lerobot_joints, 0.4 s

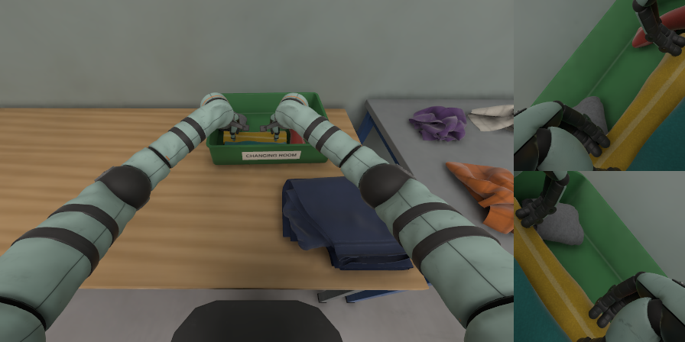R joints 72 19 -43 53 52 -71 53, 702 -67 61, 4 0 -100, 99 15 4, 22, tips 13 22 105, 18 57 105, 3 57 105. L joints 71 20 -41 53 52 -71 52, 704 80 60, 4 0 -100, -99 13 -4, 23, tips 12 -22 104, 18 -57 105, 3 -57 105. Torso joints 224. Base. Head 0 43. Camera 154 0 541, 62 0 -79, 0 -100 0
{"right_j1.pos": 71.9, "right_j2.pos": 19.0, "right_j3.pos": -42.8, "right_j4.pos": 52.7, "right_j5.pos": 52.1, "right_j6.pos": -70.6, "right_j7.pos": 53.1, "right_grip.pos": 28, "right_thumb_x.pos": 13.0, "right_thumb_y.pos": 22.0, "right_thumb_z.pos": 104.8, "right_index_x.pos": 17.5, "right_index_y.pos": 56.8, "right_index_z.pos": 105.1, "right_middle_x.pos": 3.2, "right_middle_y.pos": 57.3, "right_middle_z.pos": 105.3, "left_j1.pos": 70.8, "left_j2.pos": 19.9, "left_j3.pos": -40.8, "left_j4.pos": 53.2, "left_j5.pos": 51.9, "left_j6.pos": -71.3, "left_j7.pos": 52.3, "left_grip.pos": 28, "left_thumb_x.pos": 12.5, "left_thumb_y.pos": -21.6, "left_thumb_z.pos": 104.2, "left_index_x.pos": 17.7, "left_index_y.pos": -56.8, "left_index_z.pos": 105.2, "left_middle_x.pos": 3.3, "left_middle_y.pos": -56.8, "left_middle_z.pos": 105.0, "t1.pos": 224.2, "forward.pos": 0.0, "left.pos": 0.0, "turn_left.pos": 0.0, "pan.pos": 0.0, "tilt.pos": 43.1}

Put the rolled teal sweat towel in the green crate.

{"right_j1.pos": 72.4, "right_j2.pos": 23.2, "right_j3.pos": -40.4, "right_j4.pos": 64.4, "right_j5.pos": 54.9, "right_j6.pos": -80.5, "right_j7.pos": 59.2, "right_grip.pos": 28, "right_thumb_x.pos": 12.8, "right_thumb_y.pos": 21.4, "right_thumb_z.pos": 104.8, "right_index_x.pos": 17.5, "right_index_y.pos": 56.8, "right_index_z.pos": 105.1, "right_middle_x.pos": 3.0, "right_middle_y.pos": 57.9, "right_middle_z.pos": 105.0, "left_j1.pos": 71.6, "left_j2.pos": 23.9, "left_j3.pos": -38.9, "left_j4.pos": 64.3, "left_j5.pos": 55.0, "left_j6.pos": -80.6, "left_j7.pos": 58.2, "left_grip.pos": 28, "left_thumb_x.pos": 12.4, "left_thumb_y.pos": -21.7, "left_thumb_z.pos": 104.2, "left_index_x.pos": 17.7, "left_index_y.pos": -56.8, "left_index_z.pos": 105.2, "left_middle_x.pos": 3.9, "left_middle_y.pos": -57.2, "left_middle_z.pos": 104.9, "t1.pos": 224.1, "forward.pos": 0.0, "left.pos": -0.2, "turn_left.pos": 0.0, "pan.pos": -0.1, "tilt.pos": 43.1}
